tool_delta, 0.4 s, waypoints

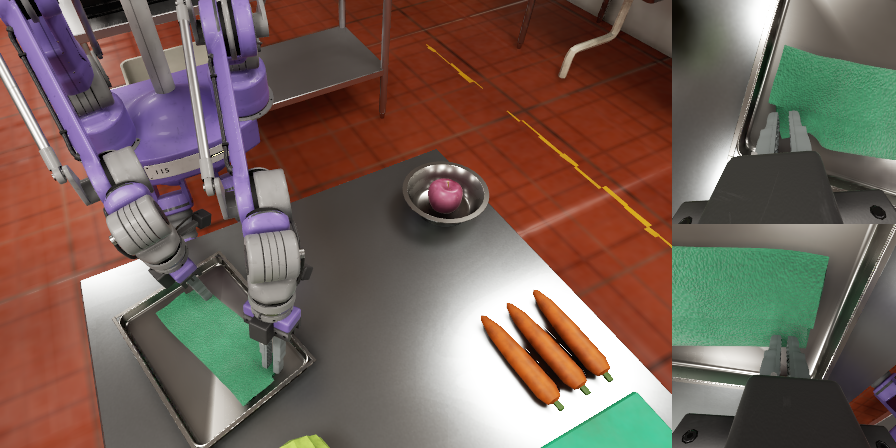R -280 757 477, 12 98 13, -71 0 70, 6. L -135 756 333, -11 97 -22, -90 0 45, 11. Camera 1576, -3 77 64, 100 4 0

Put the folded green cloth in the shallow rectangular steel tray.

R500501502500500500494 L502493503497499513496
